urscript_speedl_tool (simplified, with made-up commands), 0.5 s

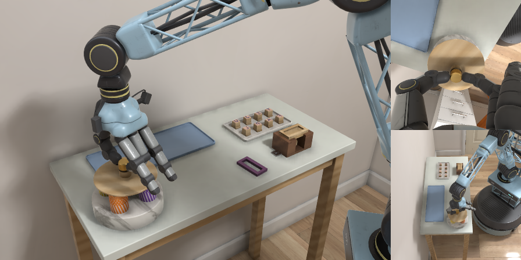R -169 553 758, 0 100 0, 78 0 -62, 23, tips 0 -25 158, 30 119 162, 0 22 161, -30 125 157. Camera 676, 0 52 86, 100 1 0

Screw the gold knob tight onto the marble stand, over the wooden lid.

speedl(in_tool([0.001, 0.000, 0.002, 0.00, 0.00, 1.06]), a=5)
rq_move(248)
set_thumb([0.000, 0.029, -0.013])
set_index([0.000, -0.029, 0.024])
set_middle([0.000, -0.042, -0.026])
set_ring([0.000, -0.025, 0.020])
